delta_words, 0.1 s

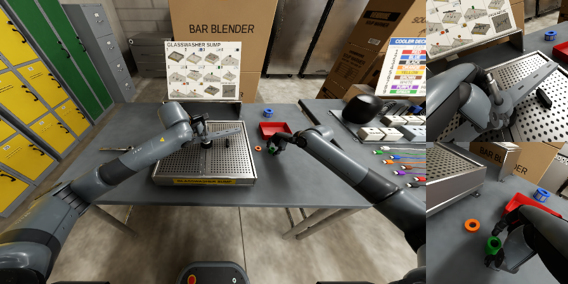R 302 535 485, -31 95 -4, -15 -1 99, 23, tips 17 19 124, 26 73 125, 6 44 74, -13 40 66. L -34 417 461, 37 93 2, 3 1 -100, 39, tips 16 -17 123, 26 -74 125, 6 -72 124, -13 -41 62. Base. Head 0 45. Camera 555, 0 71 71, 100 0 0

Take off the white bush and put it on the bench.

R up 18 open 6t500496500i500505500m500500500r500500500 L up 14 close 15t502480496i499512498m500510497r500500497 B500500500 E501500
